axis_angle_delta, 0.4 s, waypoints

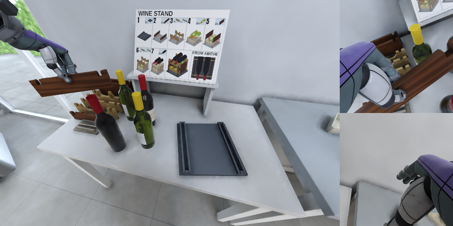R 387 -441 395, 32 -22 -92, 76 -52 39, 96, tips 15 -12 123, 21 106 124, 4 106 125, -13 107 122. L 532 338 337, -14 -14 -98, -99 3 14, 7, tips 16 -35 124, 20 -57 125, 4 -56 126, -12 -55 121. Base. Head 0 43. Camera 171 0 512, 73 0 -68, 0 -100 0

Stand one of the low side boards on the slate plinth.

right position: 0.0 0.0 0.0; rotation: 0.74 -0.44 0.50 0.1
left position: -4.6 -10.5 5.0; rotation: -0.35 0.13 0.93 6.9; gripper: 0.0; thumb: -0.1 -1.6 -0.5; index: 0.0 0.8 -0.3; middle: 0.0 0.7 -0.3; ring: 0.0 0.1 0.0
base: 0.0 0.0 0.0
